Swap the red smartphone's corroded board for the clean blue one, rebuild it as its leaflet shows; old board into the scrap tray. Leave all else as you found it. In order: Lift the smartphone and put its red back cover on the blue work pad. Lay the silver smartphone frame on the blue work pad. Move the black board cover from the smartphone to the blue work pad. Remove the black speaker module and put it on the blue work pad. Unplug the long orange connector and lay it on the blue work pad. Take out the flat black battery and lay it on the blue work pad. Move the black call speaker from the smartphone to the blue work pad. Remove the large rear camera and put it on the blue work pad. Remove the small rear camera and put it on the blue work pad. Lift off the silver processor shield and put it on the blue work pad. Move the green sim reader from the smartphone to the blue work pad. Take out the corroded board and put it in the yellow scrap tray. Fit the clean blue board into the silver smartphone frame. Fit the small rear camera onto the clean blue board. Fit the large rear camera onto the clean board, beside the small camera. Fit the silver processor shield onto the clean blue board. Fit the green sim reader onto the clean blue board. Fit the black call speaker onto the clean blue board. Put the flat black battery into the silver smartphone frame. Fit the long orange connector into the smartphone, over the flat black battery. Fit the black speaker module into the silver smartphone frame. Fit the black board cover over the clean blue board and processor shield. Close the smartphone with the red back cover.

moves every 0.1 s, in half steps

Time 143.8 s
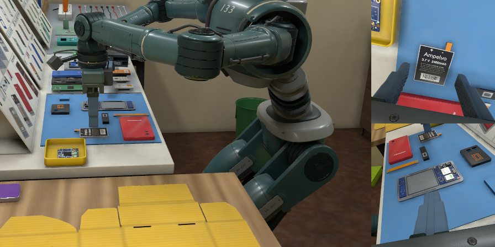C520 R450610628503545411400500497000e485577743 L452615556500600500483500598066e509562508

hold
L500504500500500500495
L502516501
L502528501
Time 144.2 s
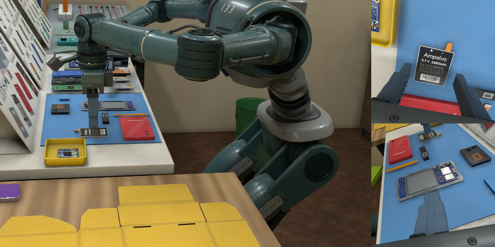C520 R450610628503546411400500497000e485577743 L452615556500600500483500598061e509562508

L502530501e500504500
L500526500
L499518502
L500512500
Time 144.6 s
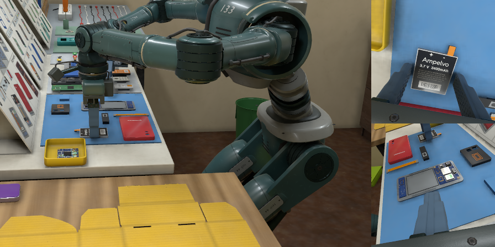C520 R450610628503546411400500497000e485577743 L452622556500600500483500598061e509564508

hold
hold
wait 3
L501498498
hold
